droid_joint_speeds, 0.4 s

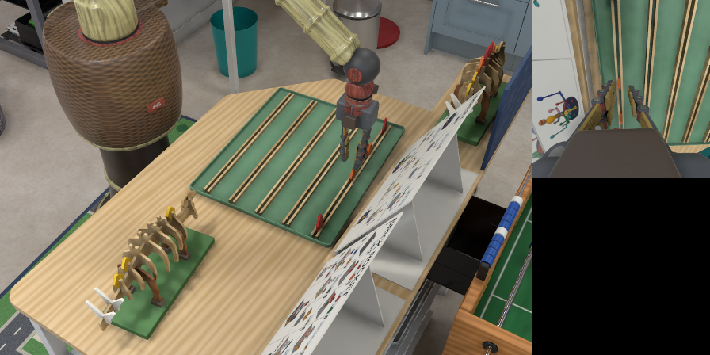R joints -16 55 21 51 0 54 90, 770 214 96, -1 -1 -100, -96 -28 1, 26. Torso joints 294. Base. Camera 1472 -710 1171, -53 47 -71, 69 72 -3

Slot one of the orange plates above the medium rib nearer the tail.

[-0.02, 0.07, -0.02, -0.05, 0.00, 0.00, 0.02, 0.80, 0.000, 0.000, 0.000, 0.000]
